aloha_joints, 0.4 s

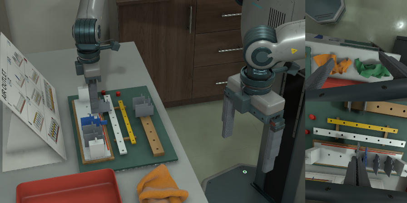R joints 103 33 -117 93 -79 70 -107, 648 -201 106, -1 1 -100, 30 96 1, 2. L joints -34 129 33 113 117 -72 41, 521 373 278, 0 0 -100, 0 100 0, 128. Torso joints 711. Base. Camera 1111 943 958, -42 -71 -57, -86 52 0
[-0.589, 2.249, 0.582, 1.969, 2.047, -1.261, 0.710, 1.00, 1.795, 0.578, -2.035, 1.626, -1.384, 1.220, -1.871, 0.02, 0.711, 0.000, 0.000, 0.000]

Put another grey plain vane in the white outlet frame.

[-0.588, 2.248, 0.582, 1.970, 2.047, -1.261, 0.710, 1.00, 1.743, 0.570, -2.031, 1.500, -1.393, 1.211, -1.976, 0.00, 0.711, 0.000, 0.000, 0.000]
